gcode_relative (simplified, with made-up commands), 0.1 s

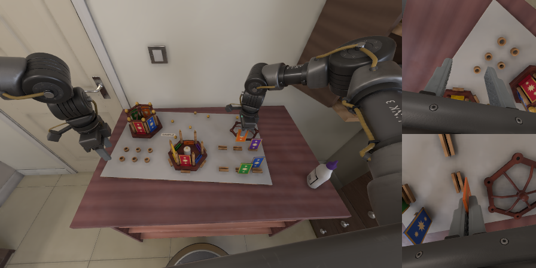R 587 -280 109, 1 0 -100, 98 -19 1, 3. L 498 271 205, -1 0 -100, 98 19 -1, 50. Base. Camera 128 -11 664, 65 -10 -75, -15 -99 0

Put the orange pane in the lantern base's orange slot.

T1 G91 G1 X2.1 Y12.9 Z11.8 A0.0 B0.0 C0.0 S0.0
